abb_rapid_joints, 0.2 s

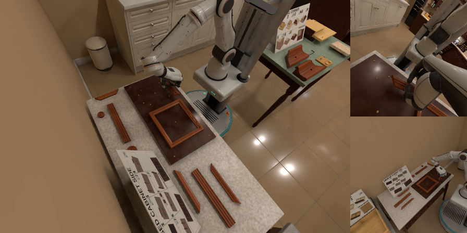R joints 8 20 106 -37 111 141, 435 -75 73, 0 1 -100, -100 8 0, 0, tips 24 52 155, 26 80 157, 9 64 89, -14 61 79, -31 60 72. Torso joints 455. Base. Camera 907 449 873, -38 -35 -86, -76 64 7
MoveAbsJ [7.6,20.0,106.1,-37.1,110.7,141.1], vmax, fine, tool0;
g_MoveTo 0.0;
Set_thumb [24.2,51.9,154.5];
Set_index [26.0,80.2,157.0];
Set_middle [9.1,64.1,89.0];
Set_ring [-14.3,61.4,79.5];
Set_little [-31.3,59.6,72.3];
Set_torso [455.0];
Set_base [0.0,0.0,0.0];

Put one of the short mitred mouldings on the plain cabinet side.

MoveAbsJ [13.3,20.5,106.5,-36.4,109.5,143.1], vmax, fine, tool0;
g_MoveTo 0.2;
Set_thumb [25.3,60.9,149.8];
Set_index [27.6,71.3,152.1];
Set_middle [9.2,63.4,88.7];
Set_ring [-14.5,61.8,79.0];
Set_little [-30.7,59.5,72.3];
